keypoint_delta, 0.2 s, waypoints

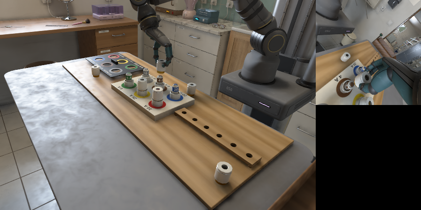R 24 268 734, -1 100 -1, 69 0 -72, 26, tips 12 19 104, 20 59 105, 5 58 105. Base. Camera 408, 2 52 86, 100 -4 0

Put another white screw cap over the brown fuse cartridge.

R496510509511500489494500514t501519495i499490498m500491497 B500500500
